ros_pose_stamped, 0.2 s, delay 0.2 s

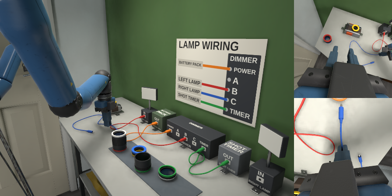R 503 -10 44, 0 -5 -100, -100 -8 0, 3. L 483 317 276, 70 -14 -70, -20 -98 0, 30. Base. Camera -127 -714 448, 77 57 -29, 59 -81 -2
right_pose: {position: {x: 0.5029, y: -0.0101, z: 0.0436}, orientation: {x: 0.736, y: -0.677, z: 0.017, w: 0.016}}
right_gripper: {position: 0.0030}
left_pose: {position: {x: 0.4826, y: 0.3173, z: 0.2758}, orientation: {x: 0.917, y: -0.092, z: 0.387, w: 0.040}}
left_gripper: {position: 0.0301}
base: {forward: 0.0000, left: 0.0000, turn_left: 0.000}

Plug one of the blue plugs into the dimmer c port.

right_pose: {position: {x: 0.4981, y: 0.0105, z: 0.0215}, orientation: {x: 0.749, y: -0.663, z: 0.014, w: 0.014}}
right_gripper: {position: 0.0000}
left_pose: {position: {x: 0.4826, y: 0.3171, z: 0.2759}, orientation: {x: 0.917, y: -0.093, z: 0.386, w: 0.040}}
